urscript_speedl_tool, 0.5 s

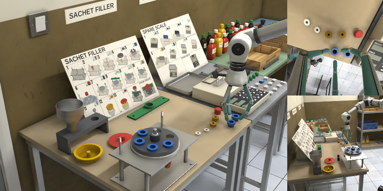R 347 729 1290, 1 100 0, 77 0 64, 47, tips 0 -30 200, 26 15 200, -26 15 199. Base. Camera 776, 0 44 90, 100 1 0

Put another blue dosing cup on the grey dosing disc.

speedl(in_tool([0.001, -0.001, 0.002, 0.00, 0.00, 0.00]), a=5)
rq_move(186)
set_thumb([0.000, 0.000, 0.000])
set_index([0.000, 0.000, 0.000])
set_middle([0.000, 0.000, 0.000])
set_base([0.000, 0.000, 0.000])
